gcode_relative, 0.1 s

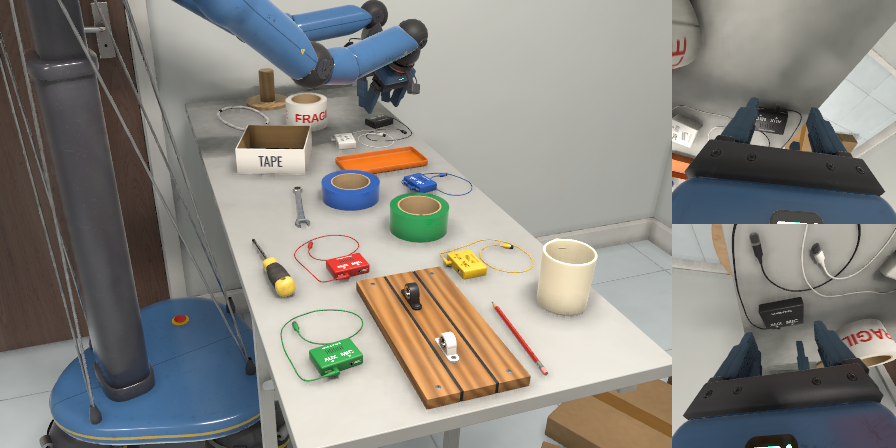R 654 -19 61, -3 47 -88, -100 -6 0, 80. L 671 38 53, 0 -5 -100, 100 6 -1, 68. Base. Camera -377 -1390 625, 48 74 -48, 84 -55 -1

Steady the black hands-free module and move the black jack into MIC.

T1 G91 G1 X0.3 Y-0.8 Z-3.2
T2 G91 G1 X0.0 Y-0.2 Z-3.7
